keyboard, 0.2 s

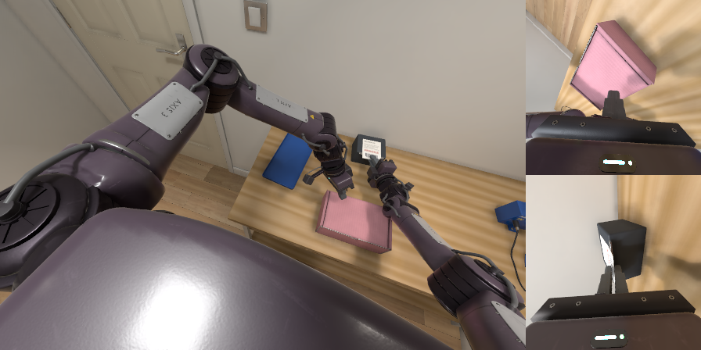R 454 667 487, 6 30 95, -9 95 -29, 5. L 269 610 293, 43 86 -28, -21 39 90, 0. Head 27 58. Camera 748, 0 85 52, 100 0 0

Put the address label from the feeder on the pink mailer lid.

R> x5
